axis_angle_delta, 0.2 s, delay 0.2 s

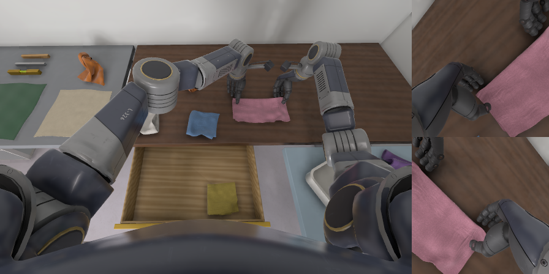R 586 -327 829, -38 0 -92, 90 22 -37, 42, tips 15 18 124, 21 75 125, 4 75 125, -13 76 122, -27 77 109. L 586 -142 830, -38 0 -92, -91 19 37, 42, tips 15 -18 124, 21 -76 125, 4 -74 125, -12 -73 122, -28 -76 110. Base. Head 0 63. Camera 98 -2 1413, 45 0 -89, 0 -100 0

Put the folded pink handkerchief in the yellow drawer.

right position: 0.0 0.0 0.2; rotation: 0.14 -0.99 -0.01 0.7; gripper: 4.2; thumb: 0.0 0.0 0.0; index: 0.0 0.1 0.0; middle: 0.0 0.1 0.0; ring: 0.0 0.0 0.0; little: 0.0 0.1 -0.1
left position: 0.0 0.1 0.1; rotation: 0.16 -0.99 0.04 0.7; gripper: 4.3; thumb: 0.0 0.0 0.0; index: 0.0 0.0 0.0; middle: 0.0 -0.2 0.0; ring: 0.0 -0.2 0.0; little: 0.0 -0.1 0.0
head: -0.1 0.0
